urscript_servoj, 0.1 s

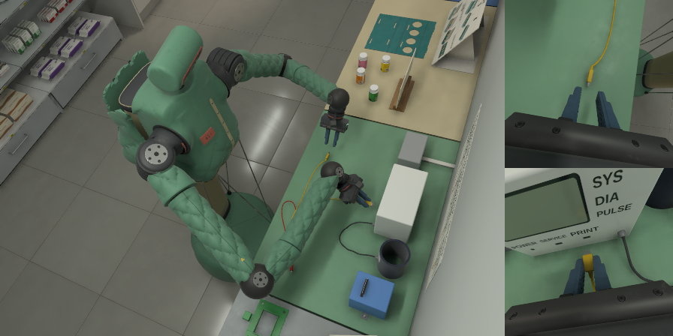R joints 65 23 -88 111 -156 85 85, 738 98 57, 66 7 -75, 8 -100 -2, 16. L joints -4 49 -2 133 -105 95 -49, 494 313 61, 1 -45 -89, -100 -2 0, 26. Torso joints 743. Base. Camera 967 -737 1649, -38 41 -83, 87 47 -16
servoj([1.1320, 0.3945, -1.5352, 1.9293, -2.7250, 1.4816, 1.4761]) # right
rq_move(218) # right
servoj([-0.0720, 0.8497, -0.0333, 2.3242, -1.8376, 1.6599, -0.8521]) # left
rq_move(194) # left
set_torso([0.743])
set_base([0.000, 0.000, 0.0000])

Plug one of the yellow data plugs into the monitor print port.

servoj([1.1305, 0.3878, -1.5374, 1.8968, -2.7346, 1.4755, 1.4701]) # right
rq_move(255) # right
set_base([0.000, 0.000, 0.0003])
